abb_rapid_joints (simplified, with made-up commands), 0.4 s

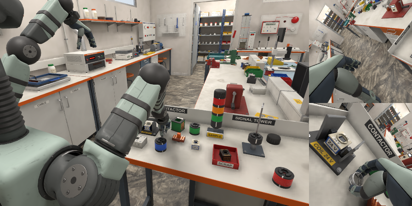R joints 131 10 20 94 18 0 -12, 609 -153 20, 0 1 -100, 100 8 0, 28, tips 13 20 104, 20 61 105, 5 60 105, -8 34 54. L joints 152 -6 8 27 70 -85 -62, 525 200 462, 0 0 -100, -100 0 0, 81, tips 13 10 103, 18 -89 104, 3 -89 105, -11 -90 102. Torso joints 654. Base. Camera -110 -464 521, 83 41 -39, 43 -90 -3
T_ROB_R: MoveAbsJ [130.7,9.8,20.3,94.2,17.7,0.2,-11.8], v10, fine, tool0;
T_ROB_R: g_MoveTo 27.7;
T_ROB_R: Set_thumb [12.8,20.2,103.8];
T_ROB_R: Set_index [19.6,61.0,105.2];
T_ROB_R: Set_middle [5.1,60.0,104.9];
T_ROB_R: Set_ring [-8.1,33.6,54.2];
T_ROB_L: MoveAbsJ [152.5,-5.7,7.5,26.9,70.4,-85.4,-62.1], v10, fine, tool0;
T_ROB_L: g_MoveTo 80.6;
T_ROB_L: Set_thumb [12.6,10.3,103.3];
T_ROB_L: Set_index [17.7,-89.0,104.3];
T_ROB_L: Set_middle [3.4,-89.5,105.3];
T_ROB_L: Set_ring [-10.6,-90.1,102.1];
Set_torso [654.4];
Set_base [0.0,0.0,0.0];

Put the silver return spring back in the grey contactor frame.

T_ROB_R: MoveAbsJ [139.3,8.5,22.3,92.8,20.7,-9.6,-10.3], v200, fine, tool0;
T_ROB_R: g_MoveTo 11.9;
T_ROB_R: Set_thumb [13.8,30.2,101.8];
T_ROB_R: Set_index [19.6,54.0,104.2];
T_ROB_R: Set_middle [5.1,54.0,103.9];
T_ROB_R: Set_ring [-8.1,33.6,51.2];
T_ROB_L: MoveAbsJ [152.4,-5.6,7.5,26.9,70.4,-85.4,-62.0], v10, fine, tool0;
Set_base [0.0,0.1,0.0];
